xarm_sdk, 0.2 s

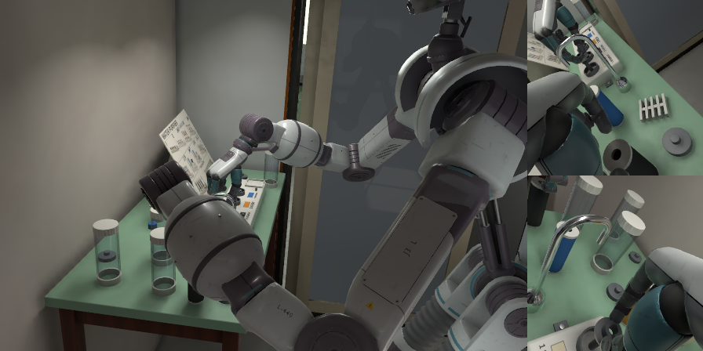R 623 -166 115, 2 3 -100, 71 70 3, 7, tips 22 39 153, 23 78 155, 9 55 80. L 601 158 115, 0 0 -100, 1 100 0, 30, tips 24 -23 135, 24 -93 137, 9 -54 93. Base. Camera 315 1028 663, 15 -93 -34, -98 -18 6
right.set_servo_cartesian([622.8, -165.8, 115.4, 178.0, -0.3, 134.7])
right.set_gripper_position(48)
right.move_thumb(21.8, 39.3, 152.5)
right.move_index(23.4, 77.6, 154.8)
right.move_middle(8.7, 55.3, 79.7)
left.set_servo_cartesian([600.8, 157.7, 114.8, -179.9, 0.2, 179.7])
left.set_gripper_position(217)
left.move_thumb(24.1, -22.9, 135.4)
left.move_index(24.0, -93.5, 136.9)
left.move_middle(8.8, -53.9, 92.5)
base.move(0.0, 0.0, 0.0)

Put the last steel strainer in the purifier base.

right.set_servo_cartesian([623.3, -165.4, 105.7, 178.3, -0.3, 134.9])
right.set_gripper_position(0)
right.move_thumb(22.6, 50.6, 148.9)
right.move_index(25.5, 63.5, 150.6)
right.move_middle(8.7, 55.3, 79.6)
left.set_servo_cartesian([601.2, 158.0, 114.5, -180.0, 0.2, 179.7])
left.set_gripper_position(221)
left.move_thumb(23.4, -22.1, 135.0)
left.move_index(23.8, -93.6, 136.7)
left.move_middle(8.8, -54.4, 91.9)
base.move(0.0, -0.2, 0.0)
